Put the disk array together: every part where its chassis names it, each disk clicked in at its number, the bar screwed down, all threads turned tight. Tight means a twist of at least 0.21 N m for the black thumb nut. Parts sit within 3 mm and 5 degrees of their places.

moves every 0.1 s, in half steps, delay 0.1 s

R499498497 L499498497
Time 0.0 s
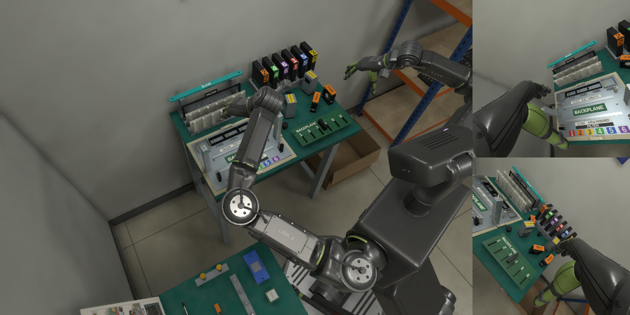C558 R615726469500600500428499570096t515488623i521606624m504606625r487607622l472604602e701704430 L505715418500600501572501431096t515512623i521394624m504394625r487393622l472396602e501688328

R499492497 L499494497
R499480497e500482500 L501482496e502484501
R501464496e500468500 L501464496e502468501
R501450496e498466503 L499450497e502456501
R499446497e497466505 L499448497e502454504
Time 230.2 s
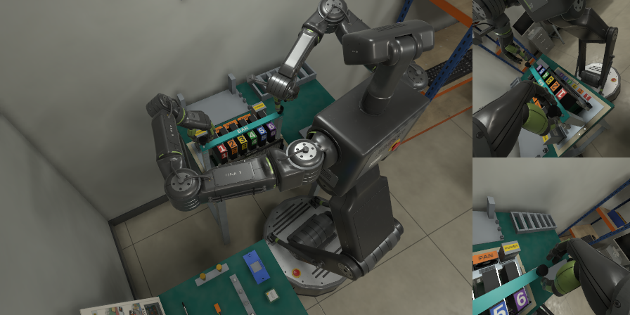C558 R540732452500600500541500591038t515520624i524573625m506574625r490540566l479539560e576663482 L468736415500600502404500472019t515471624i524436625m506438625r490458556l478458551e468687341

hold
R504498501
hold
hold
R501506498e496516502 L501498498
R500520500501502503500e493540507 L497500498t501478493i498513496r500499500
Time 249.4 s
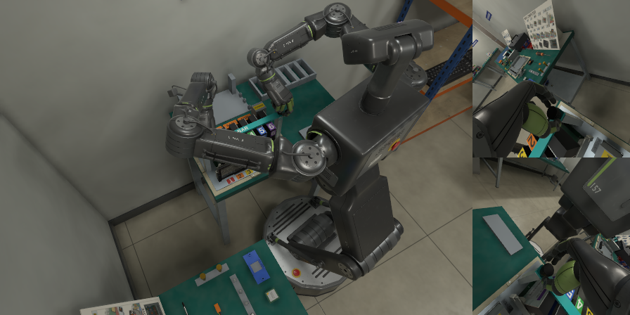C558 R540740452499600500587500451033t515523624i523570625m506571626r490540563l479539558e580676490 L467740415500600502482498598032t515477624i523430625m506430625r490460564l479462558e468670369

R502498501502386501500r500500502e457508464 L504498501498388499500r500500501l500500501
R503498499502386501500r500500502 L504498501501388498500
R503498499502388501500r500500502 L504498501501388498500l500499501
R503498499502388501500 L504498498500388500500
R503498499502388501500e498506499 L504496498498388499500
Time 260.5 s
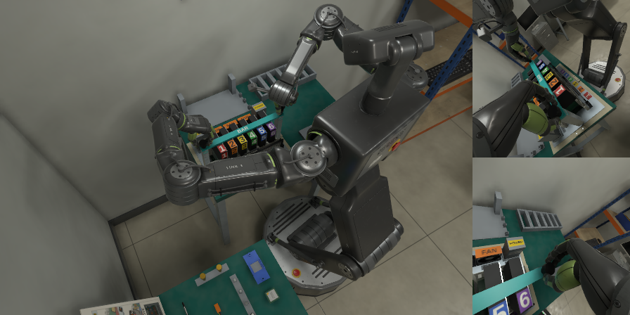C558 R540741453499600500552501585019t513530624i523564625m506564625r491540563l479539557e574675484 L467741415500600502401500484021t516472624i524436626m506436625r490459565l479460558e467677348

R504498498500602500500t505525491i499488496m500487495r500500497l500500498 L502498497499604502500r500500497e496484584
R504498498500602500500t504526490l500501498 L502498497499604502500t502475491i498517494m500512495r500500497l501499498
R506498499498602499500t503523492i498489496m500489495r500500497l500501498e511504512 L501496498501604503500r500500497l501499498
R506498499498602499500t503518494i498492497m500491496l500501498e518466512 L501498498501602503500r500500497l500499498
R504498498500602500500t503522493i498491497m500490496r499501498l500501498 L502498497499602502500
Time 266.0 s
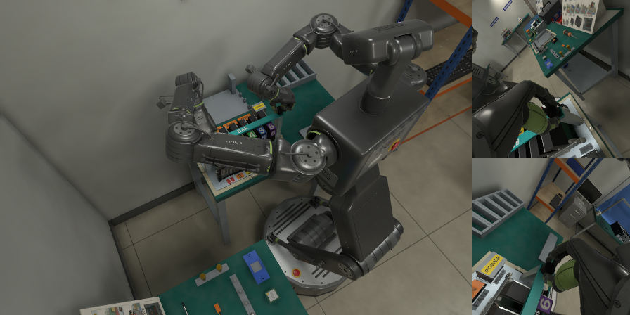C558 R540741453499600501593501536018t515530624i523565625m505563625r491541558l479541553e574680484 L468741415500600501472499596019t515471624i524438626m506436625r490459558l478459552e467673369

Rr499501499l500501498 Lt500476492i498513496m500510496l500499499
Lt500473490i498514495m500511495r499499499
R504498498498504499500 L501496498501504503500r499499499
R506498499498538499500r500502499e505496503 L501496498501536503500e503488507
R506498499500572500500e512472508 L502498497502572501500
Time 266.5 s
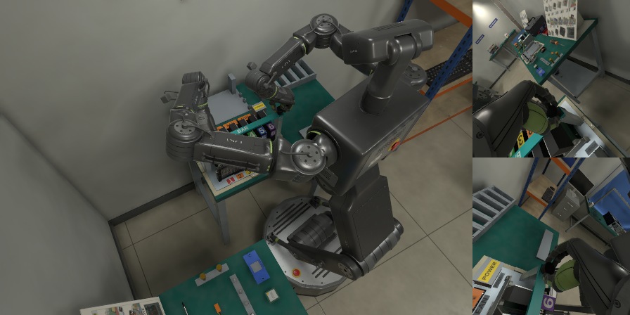C558 R540741453500600501595500532018t515530624i523565625m505563625r490542556l478542551e574681485 L468741415500600501478499598019t516471624i524438626m506437625r490458556l478458551e467673369

R506498499500590500500e520464513 L502498497502590501500
R504498498500588500500 L502496497502588501500
R505498496498556499500 L501496498500556500500
R505498496497522501500 Lt495473490m500508497r500499500
L498498499502504501500
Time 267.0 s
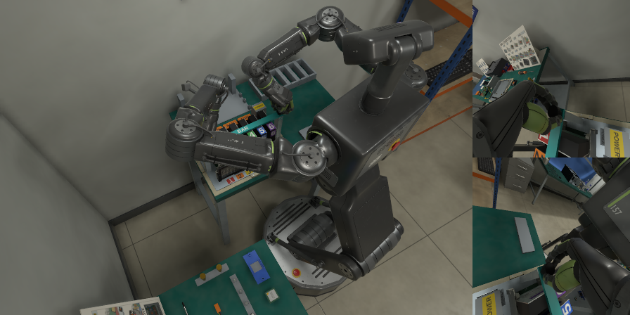C558 R540741453500600501594500466019t513530624i524564625m505563625r490543556l478542551e579676489 L468741415500600501543499590018t521471624i524438626m506438624r490458556l478458551e468670367

hold
Lt493473489m500508496
R503498495500506500500 L501498498500506500500
R505498496500538500500t507527490i498489497 L502498497500538500500
R505498496499572502500 L502498497502572501500t492473490
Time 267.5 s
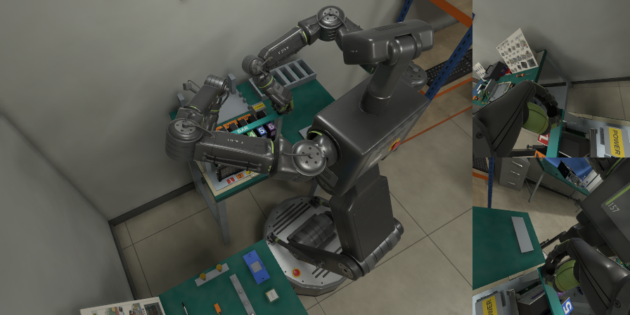C558 R540741453500600501592500461019t513530624i524564625m505563625r490543556l478542551e580676490 L467741415500600501549499587018t519471624i524439625m506437624r490457556l478458551e467669366

R505498496499590502500 L505498496502590501500e498492453
R503496495500590500500 L506498494500588500500t491474490i498509497m500509496
R503496495498558499500t511528490 L506498494500558500500
Lt486475489i498511496
hold
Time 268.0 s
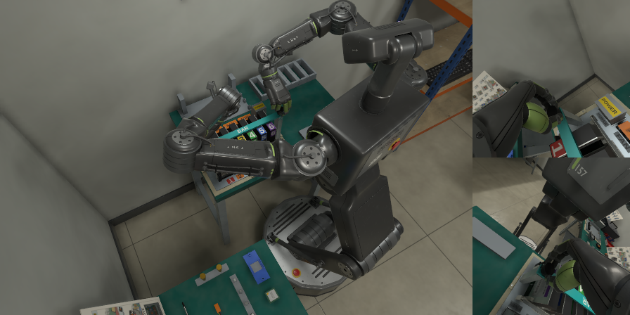C558 R540741453500600500550500413017t509530624i524563625m505562625r490543556l478542551e591677497 L467741415499600501591500541015t524469624i524439625m505438624r490457556l478458551e467669356

Rt514527489i498489496
Rt511521493i498492497m500492496 L503498495501500498500t492481494i498509497m501506498
R505498496502488501500t504507498i499497499m500497499 L503498495501490498500t495494498i499503499m500502499
R505498496502474501500t500499500i500501500m500501500 L503498495501474498500t500501500i500499500m500499500
R504498498499452502500t500497500i500503500m500504500 L503498495501442498500t499503500i500497500m500496500
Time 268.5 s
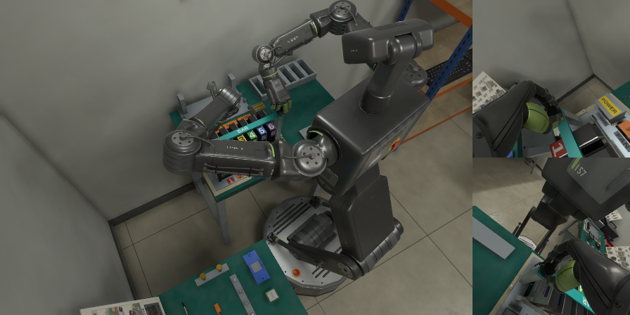C558 R540741453500600501557500418020t509528624i524563625m505562625r490543556l478542551e589677496 L467741415499600502587500549018t525471624i524439625m505438624r490457556l478458551e467669358

R504498501499432502500t500496500i500506500m500506500 L502498497499412497500t499504500i500495500m500495500e502500554
R503498499500422500500t503495500i500507500m501507500r500498504l500498504 L503498499498400499500t494505500i500491500m500494501r500502503l501502502
R503498499502422501500t505495500i500504500r500499504l500499503 L503498502500398500500t492504500i500493500m501495501r500503504l500501503
R503498499502422501500t504498500r500498507l501498506 L504498501500398500500t492502500i500496500r500502506l501502505
R503498499502422501500t502500500r500499504l500500503 L503496499500398500500t496500500l500501503
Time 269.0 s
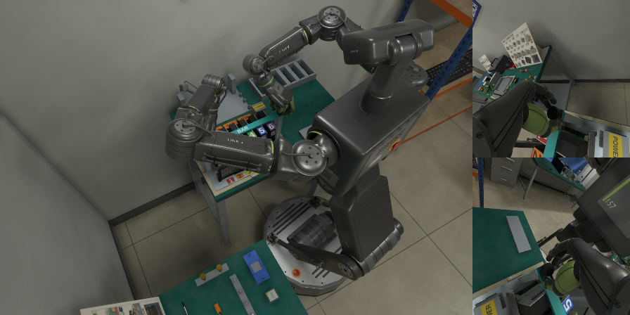C558 R540741452500600500594501465033t513522624i524570625m506570625r490542559l478540554e580677490 L467741415499600502527499596032t518477624i524430625m506431625r490459559l478459554e467670367

R503498499500422500500t501501500r500500503l500500503 L504496501501398498500e498512506
R504498501500422500500r500500502l500500502e479508481 L504498501501398498500r500500502l500500502
R504498501500422500500r500500502 L503498499500400500500r500500502
R503498499502424501500r500500502 L503498499498400499500r500500502
R501498498502424501500r500500502l501500501 L503496499498398499500t499500500r500500502l501500502
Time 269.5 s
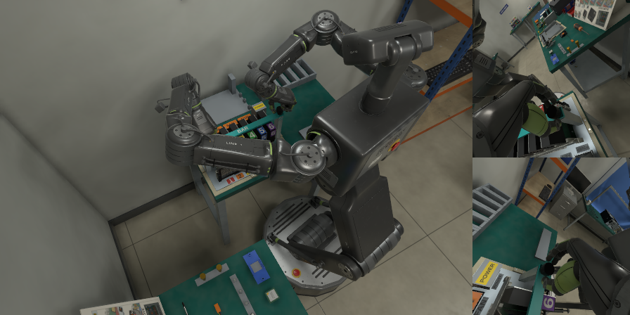C558 R540741453500600500593500536033t514523624i524570625m506571625r490541565l478540558e574677484 L468741415499600501438498578033t516477624i524429625m506430625r490460564l478461558e467674366

R503498499500422500500r500499501e498494496 L503496499500398500500r500500502e497508445
R503498499499422502500e506512509 L504498498500398500500
R504498501499424502500l500499501 L506498499500398500500
R504500501502424501500e509476504 L504498501501398498500
R503498499502422501500t501504500i500496500m500496500e512434496 L504496501501400498500t500495500i500505500m500504500
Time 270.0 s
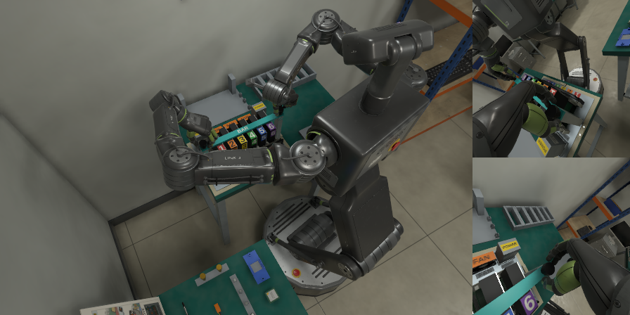C558 R540741453499600500540500592033t514523624i524570625m506571625r490540566l479539560e575674485 L467741415500600501401500486033t515477624i524429625m506430625r490460566l479461559e467677346

R504498498500422500500e517416490 L504498498500400500500
R503498499500430500500t500504500m500496500 L506498499500406500500i500505500m500505500
R504498501500462500500t500503500i500496500m500496500 L506498499501446498500t500496500i500505500m500505500
R503498502500500500500t500503500m500501500 L503496502500494500500t500501500i500505500m500505500
R502498501500548500500t500503500i499501500e480526491 L501498503499546502500i500505500m500500499
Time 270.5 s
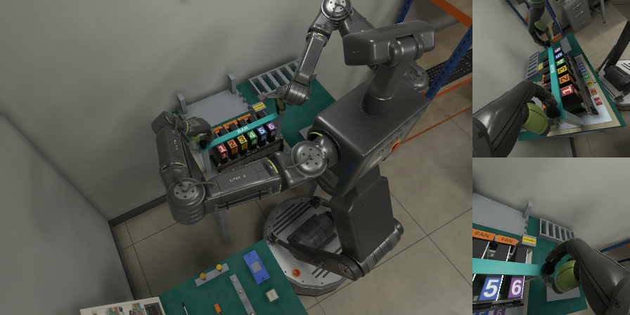C558 R540741452499600500495500600024t515528624i524566625m506567625r490540566l479539560e579662485 L468741414500600502427501432023t514473625i524436626m506435626r490460566l479461559e471680330

R500498500500586500500i499499500m500498500e471574497 L500498500501586503500t501493499i499502500m500502499
R500498500498602499500t502513497i499494499m500492498r500501498l500501498 L501498498500602500500t501483496i498507497m500507497r500500497l500500498
R504500501498598499500t503521493i498487497m500488496r500500497l501500497e483552496 L501498498500596500500t502480494i498510496m500510496e483484593
R506498499500562500500t505525491i498487496m500488495r500500497l501500497 L504496498500562500500t499480494i498512496m500510496r500500497l501500497
Rt508526490i498488496m499486494r500500497l501501497 Lt496479493i498515495m500510496r500500497
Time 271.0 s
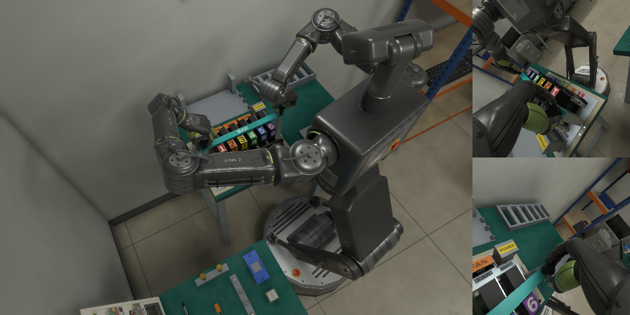C558 R539741453499600500564501577020t511530624i524563625m507566625r490540564l479539558e574675484 L467741415500600502400500499020t520471624i524435626m506437625r490460564l479461557e467677348

Rt510526490r500500497l501500497 L503496495t494477492i498517495m500510496l501499498
Rr500500497l500500498 Lt494475491i498517494r500500497l500500498
R507498497500500500500t507520494i498492497m499489496l500500499 Lt495481494i499513496m500508497
Rt502507499i499497499m500497499r500500501l500501500 Lt498494498i499504499m500503499r500500501l500501500
Rt499499500i500501500m501502500l500500501 Lt501501500i499498500m500499500l500500501
Rt499497500i500503500m501504500 Lt500503500i499496500m500497500
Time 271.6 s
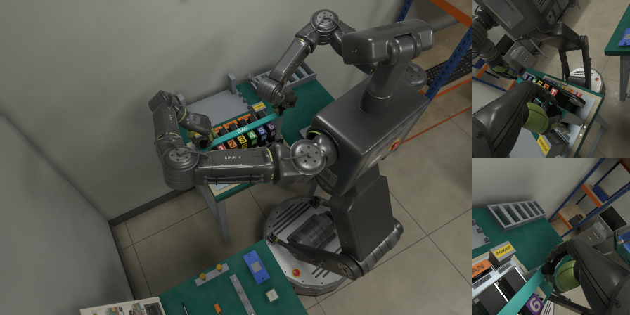C558 R540741453499600500567500574019t511530624i525563625m506565625r491540560l479540554e574676484 L467741415500600501400500503019t520471624i524436626m506438625r490460560l479461554e467676350

Rt500495500i500504500m501506500 Lt500505500i500495500m500495500
R503498499t502490500i499510500m500508500r500500502l500500502 Lt497510500i500491500m501489500r500500502l500500502
Rt503492500i499509500m500505500r500501503 Lt496507500i500493500m501489500
Rt503496500i499505500r499501503 Lt496504500i500496499m501494500r500500502
Rt502499500r500500502l500500502 Lt497500500m500499500r500500502l500500502
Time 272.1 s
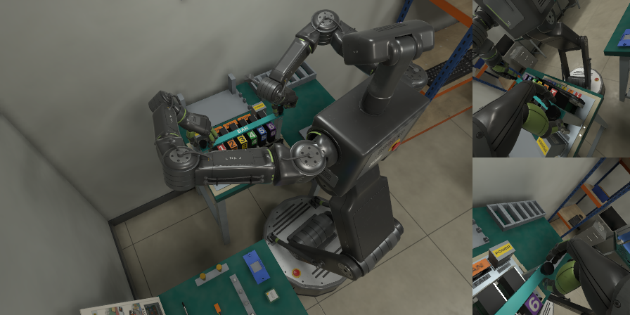C558 R540741452499600500567500574040t513519624i524574625m507574625r491540564l479539557e574676484 L467741414500600501400500503041t518481624i523425626m506425625r490460563l478461557e467676350

Rt502500500r500500502 Lt498500500r500500502
hold
Rl500500501 Li500501500r500500501l501500501
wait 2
R503494499 L503494499
R503476499 L503474499
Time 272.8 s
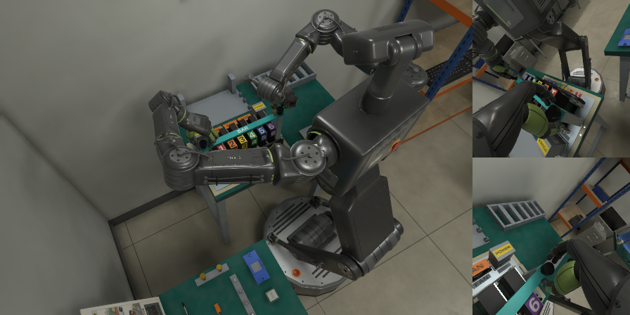C558 R540740452499600500567500574040t515519624i524574625m507574625r490541566l478539559e574676484 L467741415500600501400500503040t515481624i523426625m506425625r490460566l479461559e467676350

R506450499 L502450497502502501500
R517422500e516436498 L496422488
R529404500e527400492 L490402476
R547402498e543378486 L481400460
R561412495501500498500e556378482 L473412450
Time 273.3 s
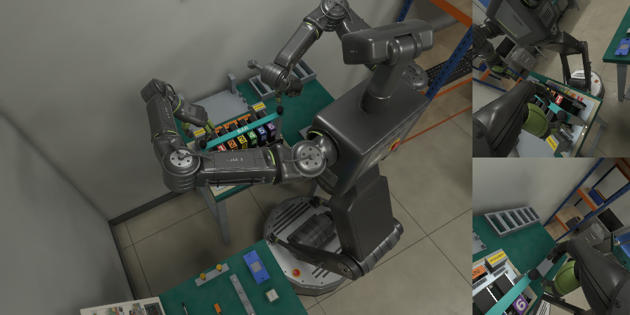C558 R545721452499600500567501574040t515519624i524574625m507574625r490541566l478539559e580656483 L465721410500600502400500504040t515481624i523426625m506425625r490460566l479461559e468671345

R558434496e554404481 L475436454
R546458500e542436485 L482458466
R528482502e523470491 L490480483497500501500
L498492496
hold
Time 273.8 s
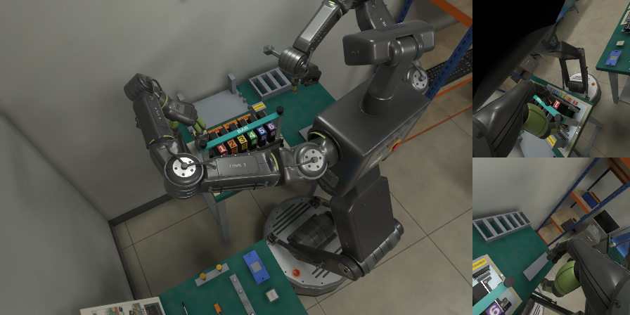C558 R555711452499600500567500574040t515519624i524574625m507574625r490541566l478539559e590640480 L460711402500600502400500503040t515481624i523426625m506425625r490460566l479461559e469669341

L503498499
hold
hold
R504498498
R504498498
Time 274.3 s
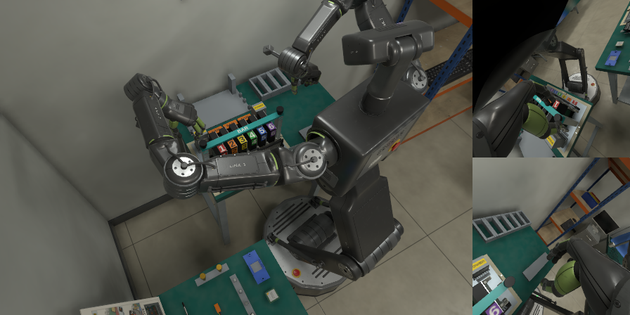C558 R555711452500600500567500574040t515519624i524574625m507574625r490541566l478539559e590640480 L460711402500600501400500503040t515481624i523426625m506425625r490460566l479461559e469669341

hold
hold
L504496498
hold
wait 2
R503498499
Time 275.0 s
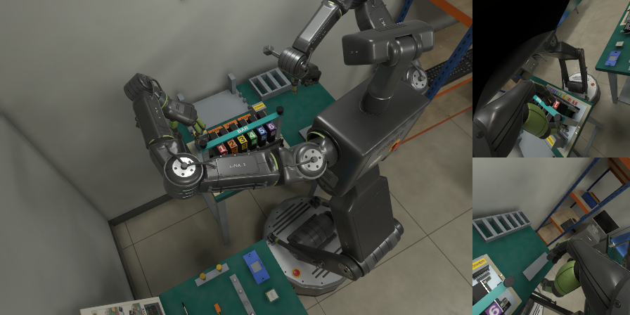C558 R555711451500600500567500574040t515519624i524574625m507574625r490541566l478539559e589640479 L460711402500600501400500503040t515481624i523426625m506425625r490460566l479461559e469669341

hold
hold
hold
hold
hold
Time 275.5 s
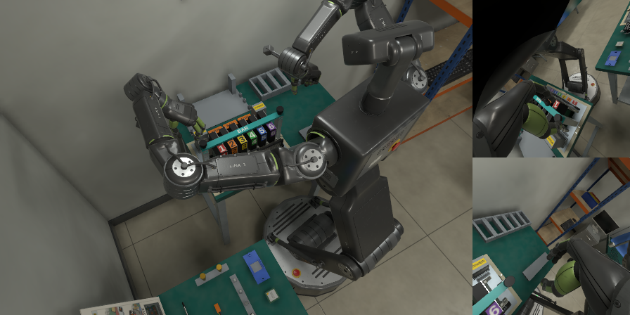C558 R554711451500600500567500574040t515519624i524574625m507574625r490541566l478539559e589640479 L460711402500600501400500503040t515481624i523426625m506425625r490460566l479461559e469669341

hold
hold
hold
hold
hold
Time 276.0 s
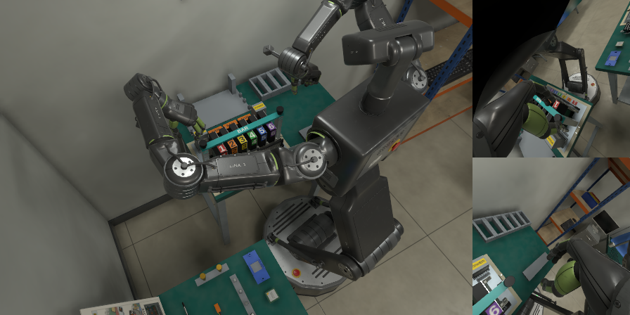C558 R554711451500600500567500574040t515519624i524574625m507574625r490541566l478539559e589640479 L460711402500600501400500503040t515481624i523426625m506425625r490460566l479461559e469669341

done
